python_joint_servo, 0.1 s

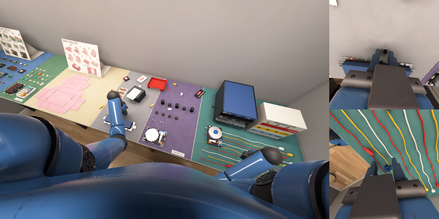R joints 55 -9 121 0 -112 -110, 247 -451 70, 0 1 -100, 82 -57 0, 44. L joints 24 17 83 0 -100 -37, 501 405 31, 0 0 -100, -22 -98 0, 26. Torso joints 730. Base. Camera 98 10 821, 52 7 -85, 14 -99 0
right.servo_j([0.958, -0.154, 2.105, 0.008, -1.956, -1.922])
right.gripper.move(0.044)
left.servo_j([0.423, 0.298, 1.440, 0.003, -1.737, -0.642])
left.gripper.move(0.026)
torso.move(0.730)
base.move(0.000, 0.000, 0.000)

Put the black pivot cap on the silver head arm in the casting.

right.servo_j([1.095, -0.109, 2.007, 0.003, -1.896, -2.200])
